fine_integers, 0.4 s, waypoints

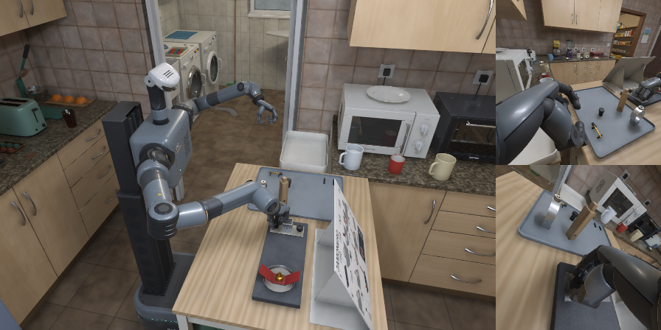R 541 -195 54, -1 -1 -100, 51 86 -1, 24, tips 15 27 124, 25 68 124, 6 66 125, -13 40 66. L 464 325 222, -1 -66 -75, -98 17 -13, 12, tips 17 -26 108, 26 -66 109, 6 -44 74, -13 -40 66. Base. Camera 551 -1178 1005, -10 82 -56, 99 12 0
54101,-19510,5422,-8317,-30222,140,2368,1475,2668,12354,2541,6765,12415,560,6607,12471,-1310,4008,6613,46361,32487,22180,16153,-20169,7458,1247,1745,-2612,10813,2571,-6612,10885,560,-4407,7445,-1313,-4040,6630,0,0,0

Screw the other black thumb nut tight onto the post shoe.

53982,-19633,5396,1100,-31345,-18,2871,1575,2368,12354,2551,6971,12424,560,6807,12472,-1314,4016,6664,46359,32400,22205,16162,-20177,7455,1235,1738,-2622,10813,2534,-6622,10880,560,-4408,7456,-1330,-4000,6576,-2,0,5
